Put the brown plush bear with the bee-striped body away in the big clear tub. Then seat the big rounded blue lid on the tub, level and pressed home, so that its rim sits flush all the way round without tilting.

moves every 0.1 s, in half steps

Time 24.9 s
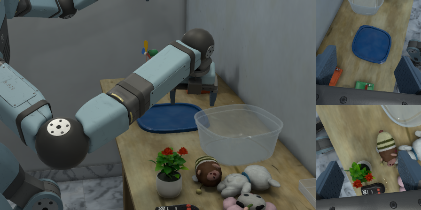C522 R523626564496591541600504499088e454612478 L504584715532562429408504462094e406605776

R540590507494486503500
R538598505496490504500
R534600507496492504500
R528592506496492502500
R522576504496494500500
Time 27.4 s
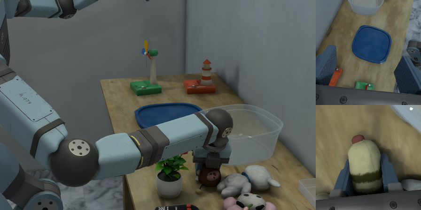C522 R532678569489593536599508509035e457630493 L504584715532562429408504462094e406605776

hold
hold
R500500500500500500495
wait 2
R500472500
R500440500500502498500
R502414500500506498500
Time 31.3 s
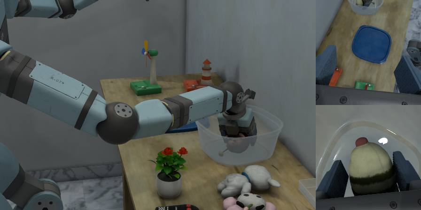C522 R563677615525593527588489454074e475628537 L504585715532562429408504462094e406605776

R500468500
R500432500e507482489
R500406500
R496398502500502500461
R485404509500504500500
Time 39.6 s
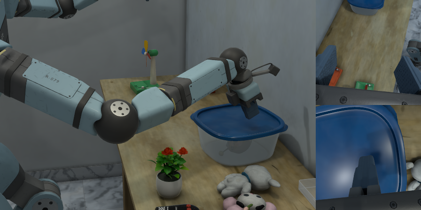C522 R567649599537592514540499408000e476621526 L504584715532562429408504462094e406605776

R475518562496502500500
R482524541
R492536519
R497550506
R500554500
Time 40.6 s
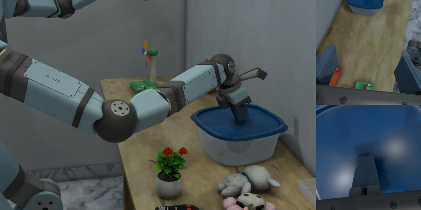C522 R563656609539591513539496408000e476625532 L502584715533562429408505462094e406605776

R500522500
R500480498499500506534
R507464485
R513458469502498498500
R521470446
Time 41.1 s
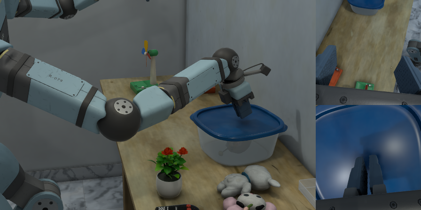C522 R563652607537592512539497408008e477622529 L504585715532562429408504462094e407605776

R533484425504498500500
R537496417504498500500
R533498417502498498500
R524504436502498498500
R518516459
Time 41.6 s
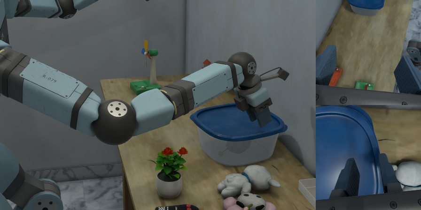C522 R572649586537591516541499409034e475619519 L503584715532562429408504462094e406605776

R510532481502500500500
R503538494
R500526500
hold
hold
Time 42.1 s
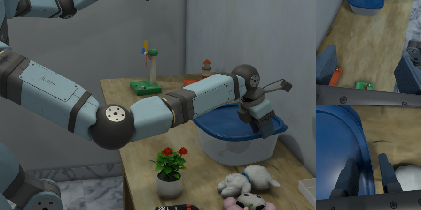C522 R573655583537591517541500409034e474622518 L504584715532562429408504462094e406605776

R498502500500500500466
hold
R500500500
hold
hold
R500492500
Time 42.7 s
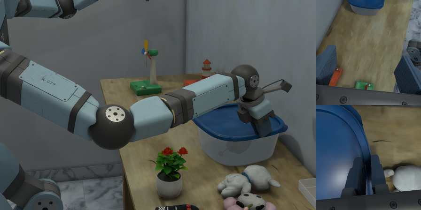C522 R573655583537591517541500409013e474622518 L504585715532562429408504462094e406605776

R500486500
R500488500
hold
R500496500
hold
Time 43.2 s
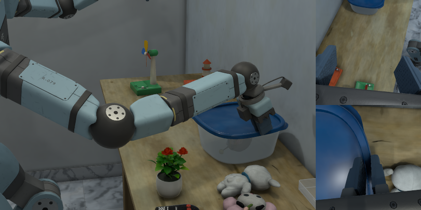C522 R573654583538591516541499409013e474621518 L504585715532562429408504462094e406605776

hold
hold
R498508500
R498516500502500500527
R500512500
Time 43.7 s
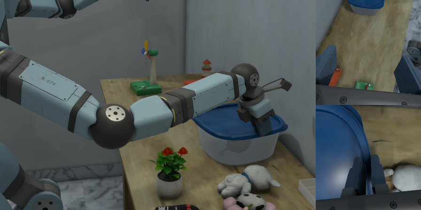C522 R573655583538591517541499409019e474622518 L504585715532562429408504462094e406605776

hold
hold
R500496502
R500470500e502494500
R496442500498500500540e504484496
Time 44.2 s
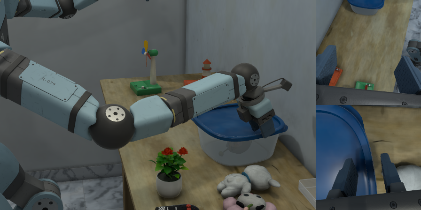C522 R573653583538591517541500409040e474621518 L504585715532562429408504462094e406605776

R476426496498500500540
R455426492496500498540
R433440484494502497525
R417454483492502497500
R409462482492502497500
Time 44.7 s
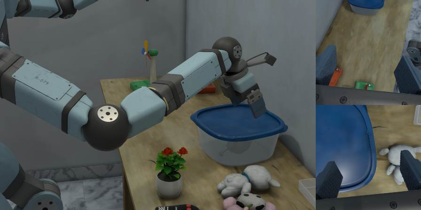C522 R559635580540591513540495409094e471617507 L504585715532562429408504462094e406605776

R411464482492502497500
R425470484494502499500
R441476487494500499500
R466488493496500500500
hold
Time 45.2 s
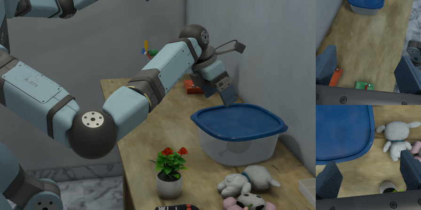C522 R542628577542590508539489409094e466616496 L504584715532562429408504462094e406605776

hold
hold
hold
hold
R500500500
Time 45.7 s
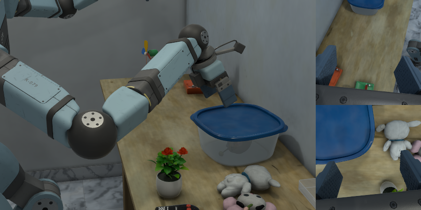C522 R542628577542590507539489409094e466616496 L504584714532562429408504462094e406605776

hold
hold
hold
hold
hold
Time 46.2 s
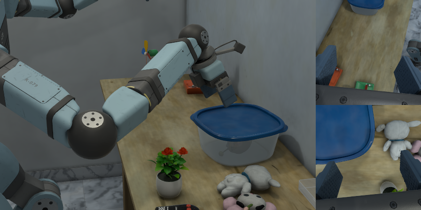C522 R542628577542591507539489409094e466616496 L504584715532562429408504462094e406605776

done
